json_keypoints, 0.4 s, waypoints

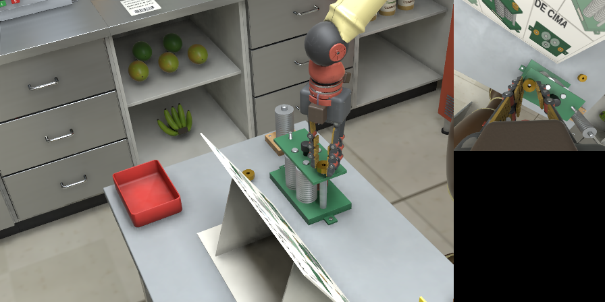R 601 -53 149, 1 -1 -100, 51 -86 1, 29. Base. Camera 1193 796 968, -32 -73 -60, -88 46 -9
{"arm": {"points": [599.7, -52.4, 269.4, 588.1, -32.2, 149.2, 613.2, -74.0, 149.6]}, "base": [0.0, 0.0, 0.000]}

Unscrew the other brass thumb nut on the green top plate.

{"arm": {"points": [598.8, -50.6, 269.7, 579.9, -47.0, 149.6, 619.0, -54.7, 149.8]}}
